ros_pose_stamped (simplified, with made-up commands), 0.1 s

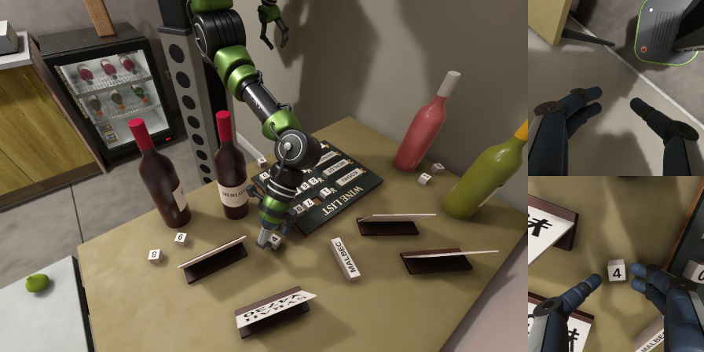R 414 -526 862, 0 0 -100, 22 97 0, 37, tips 0 -27 145, 12 26 146, -12 26 146. L 118 224 1045, 32 0 -95, -95 0 -32, 36, tips 0 27 145, 12 -26 146, -12 -26 146. Base. Camera 516 -819 1389, -28 64 -72, 92 40 -1
right_pose: {position: {x: 0.4142, y: -0.5257, z: 0.8623}, orientation: {x: 0.113, y: 0.994, z: -0.001, w: 0.000}}
right_gripper: {position: 0.0366}
right_thumb: {thumb_x: 0.0000, thumb_y: -0.0274, thumb_z: 0.1451}
right_index: {index_x: 0.0115, index_y: 0.0261, index_z: 0.1463}
right_middle: {middle_x: -0.0115, middle_y: 0.0265, middle_z: 0.1465}
left_pose: {position: {x: 0.1182, y: 0.2242, z: 1.0445}, orientation: {x: -0.697, y: 0.698, z: -0.116, w: 0.117}}
left_gripper: {position: 0.0361}
left_thumb: {thumb_x: 0.0000, thumb_y: 0.0272, thumb_z: 0.1451}
left_index: {index_x: 0.0115, index_y: -0.0262, index_z: 0.1463}
left_middle: {middle_x: -0.0115, middle_y: -0.0258, middle_z: 0.1462}
base: {forward: 0.0000, left: 0.0000, turn_left: 0.000}

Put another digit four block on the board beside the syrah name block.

right_pose: {position: {x: 0.4142, y: -0.5253, z: 0.8536}, orientation: {x: 0.113, y: 0.994, z: -0.001, w: 0.001}}
right_gripper: {position: 0.0365}
right_thumb: {thumb_x: 0.0000, thumb_y: -0.0270, thumb_z: 0.1451}
right_index: {index_x: 0.0115, index_y: 0.0262, index_z: 0.1462}
right_middle: {middle_x: -0.0115, middle_y: 0.0262, middle_z: 0.1464}
left_pose: {position: {x: 0.1182, y: 0.2240, z: 1.0446}, orientation: {x: -0.697, y: 0.698, z: -0.116, w: 0.117}}
left_gripper: {position: 0.0359}
left_thumb: {thumb_x: 0.0000, thumb_y: 0.0264, thumb_z: 0.1450}
left_index: {index_x: 0.0115, index_y: -0.0262, index_z: 0.1459}
left_middle: {middle_x: -0.0115, middle_y: -0.0259, middle_z: 0.1461}
base: {forward: -0.0001, left: 0.0000, turn_left: 0.000}
